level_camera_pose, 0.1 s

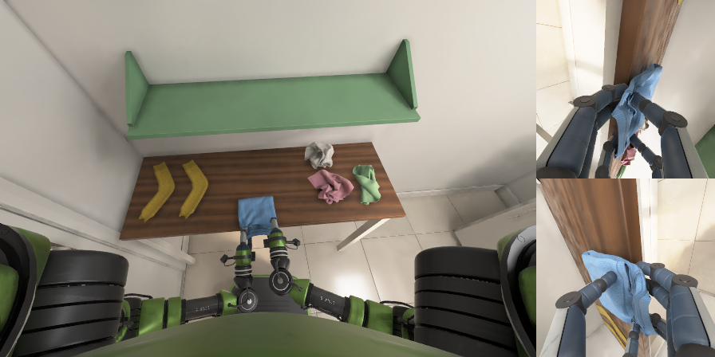R 16 793 260, -12 68 73, -1 73 -68, 24, tips 0 -20 145, 12 21 146, -12 21 146. L -89 805 239, -1 45 89, -11 -89 45, 1, tips 0 13 146, 12 -5 147, -12 -4 147. Base. Camera 1612, 0 85 52, 100 0 0
R504698315488568573499573432024t500500500i500500500m500500500 L478701310499545589489411545001t500500500i500500500m500500500 B500500500

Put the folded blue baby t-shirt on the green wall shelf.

R504699315488570570500571429016t500507498i500495499m500495499 L478702310499545589489411545000t500472485i500520489m500518490
